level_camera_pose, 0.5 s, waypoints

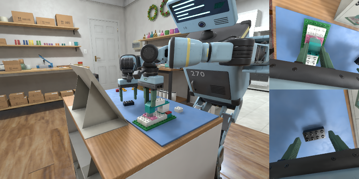R -43 253 788, 0 100 0, -93 0 -36, 77. L 62 202 559, 0 100 0, -59 0 81, 30. Base. Camera 304, -1 24 97, 100 2 0
R489563447500600500407500464077 L515550390500600500441500581030 B500500500

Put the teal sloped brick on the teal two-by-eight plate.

R489568447500600500407500463077 L515550390500600500441500581045
